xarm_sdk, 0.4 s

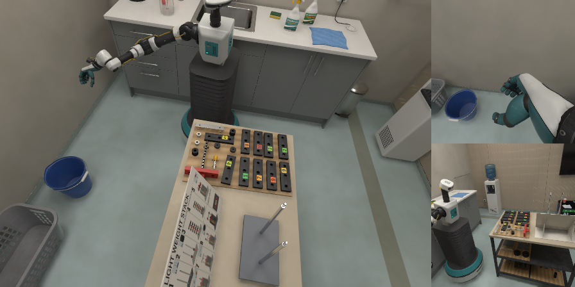R 510 -723 35, 53 -4 -85, -7 -100 0, 52, tips 15 13 125, 21 81 126, 4 80 125, -12 81 122, -27 83 109. Base. Camera 1432 364 1048, -59 -12 -80, -29 95 7
arm.set_servo_cartesian([509.8, -723.1, 34.6, 180.0, -31.9, -4.0])
arm.set_gripper_position(462)
arm.move_thumb(14.9, 13.3, 124.6)
arm.move_index(21.0, 81.0, 125.5)
arm.move_middle(4.1, 80.1, 125.4)
arm.move_ring(-12.4, 81.4, 121.8)
arm.move_little(-27.1, 83.2, 109.1)
base.move(0.0, 0.0, 0.0)

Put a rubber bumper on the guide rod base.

arm.set_servo_cartesian([509.8, -723.1, 34.5, 180.0, -31.9, -4.0])
arm.set_gripper_position(850)
arm.move_thumb(14.8, -11.8, 123.4)
arm.move_index(23.7, 102.9, 125.0)
arm.move_middle(6.2, 105.9, 125.4)
arm.move_ring(-9.6, 39.6, 69.0)
arm.move_little(-20.6, 36.7, 68.9)
